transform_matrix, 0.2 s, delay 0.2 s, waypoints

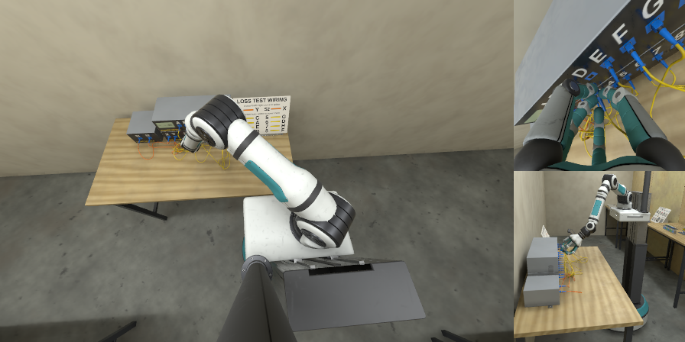R 640 468 153, 77 11 -63, -64 12 -76, 33, tips 0 -18 147, 9 -1 147, 17 22 141, -16 22 141, -9 -1 148. Base. Camera 2 186 950, 41 -3 -91, -8 -100 0
matrix: 0.005 -0.640 0.769 0.640 -0.986 0.123 0.109 0.468 -0.164 -0.759 -0.630 0.153; gripper: 0.033; thumb: 0.000 -0.018 0.147; index: 0.009 -0.001 0.147; middle: 0.017 0.022 0.141; ring: -0.016 0.022 0.141; little: -0.009 -0.001 0.148
base: 0.000 0.000 0.000

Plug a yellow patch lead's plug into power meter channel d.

matrix: -0.009 -0.715 0.699 0.652 -0.995 0.079 0.068 0.466 -0.104 -0.695 -0.712 0.152; thumb: 0.000 -0.018 0.146; index: -0.003 0.000 0.140; middle: 0.016 0.022 0.141; ring: -0.017 0.022 0.141; little: 0.002 0.000 0.141
